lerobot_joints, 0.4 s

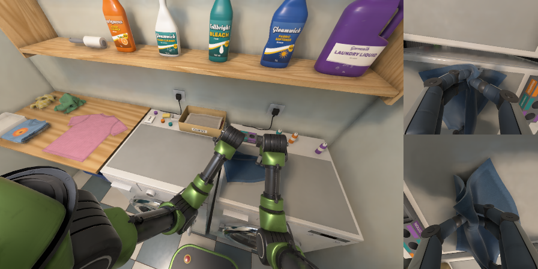R joints -10 19 110 -12 -88 -166, 601 -153 63, 4 0 -100, -99 13 -4, 3, tips 0 -9 142, 12 11 144, -12 11 144. L joints -26 23 104 -19 -88 -157, 590 13 64, 4 0 -100, 100 5 4, 0, tips 0 6 141, 12 -9 144, -12 -9 144. Torso joints 550. Base. Camera 111 21 706, 66 19 -73, 27 -96 0
{"right_j1.pos": -10.1, "right_j2.pos": 18.8, "right_j3.pos": 110.1, "right_j4.pos": -11.7, "right_j5.pos": -88.1, "right_j6.pos": -166.2, "right_grip.pos": 3, "right_thumb_x.pos": 0.0, "right_thumb_y.pos": -9.3, "right_thumb_z.pos": 141.7, "right_index_x.pos": 11.5, "right_index_y.pos": 10.9, "right_index_z.pos": 144.0, "right_middle_x.pos": -11.5, "right_middle_y.pos": 11.0, "right_middle_z.pos": 144.2, "left_j1.pos": -26.2, "left_j2.pos": 22.9, "left_j3.pos": 103.9, "left_j4.pos": -18.9, "left_j5.pos": -88.4, "left_j6.pos": -157.2, "left_grip.pos": 0, "left_thumb_x.pos": 0.0, "left_thumb_y.pos": 6.2, "left_thumb_z.pos": 140.9, "left_index_x.pos": 11.5, "left_index_y.pos": -8.7, "left_index_z.pos": 143.6, "left_middle_x.pos": -11.5, "left_middle_y.pos": -8.7, "left_middle_z.pos": 143.9, "t1.pos": 550.0, "forward.pos": 0.0, "left.pos": 0.0, "turn_left.pos": 0.0}

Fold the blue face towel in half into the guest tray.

{"right_j1.pos": -11.8, "right_j2.pos": 22.2, "right_j3.pos": 114.2, "right_j4.pos": -12.7, "right_j5.pos": -92.4, "right_j6.pos": -166.8, "right_grip.pos": 0, "right_thumb_x.pos": 0.0, "right_thumb_y.pos": 14.7, "right_thumb_z.pos": 127.0, "right_index_x.pos": 11.5, "right_index_y.pos": -8.8, "right_index_z.pos": 134.6, "right_middle_x.pos": -11.5, "right_middle_y.pos": -9.5, "right_middle_z.pos": 134.6, "left_j1.pos": -25.0, "left_j2.pos": 25.8, "left_j3.pos": 107.8, "left_j4.pos": -19.6, "left_j5.pos": -91.4, "left_j6.pos": -159.8, "left_grip.pos": 0, "left_thumb_x.pos": 0.0, "left_thumb_y.pos": -15.7, "left_thumb_z.pos": 127.0, "left_index_x.pos": 11.5, "left_index_y.pos": 10.1, "left_index_z.pos": 133.9, "left_middle_x.pos": -11.5, "left_middle_y.pos": 10.9, "left_middle_z.pos": 134.0, "t1.pos": 550.0, "forward.pos": 0.0, "left.pos": 0.0, "turn_left.pos": 0.0}
